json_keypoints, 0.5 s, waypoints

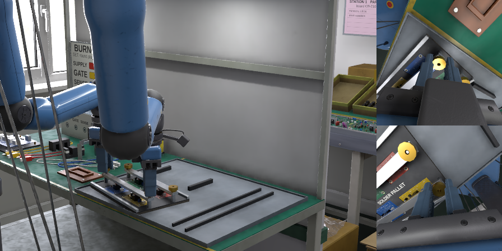R 396 49 63, 0 0 -100, -59 -81 0, 24. L 435 281 63, 0 0 -100, 91 41 0, 24. Base. Camera -534 -978 572, 70 67 -24, 69 -72 0
{"right": {"points": [395.6, 48.1, 182.7, 408.7, 66.4, 62.8, 382.8, 30.8, 62.6]}, "left": {"points": [434.8, 280.6, 182.8, 455.1, 289.5, 62.8, 415.0, 271.6, 62.7]}, "base": [0.0, 0.0, 0.000]}

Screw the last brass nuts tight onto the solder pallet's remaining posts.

{"right": {"points": [392.0, 46.3, 181.3, 410.8, 41.8, 61.2, 372.7, 50.7, 61.3]}, "left": {"points": [436.3, 280.8, 180.4, 450.5, 267.2, 60.4, 422.1, 294.0, 60.3]}}
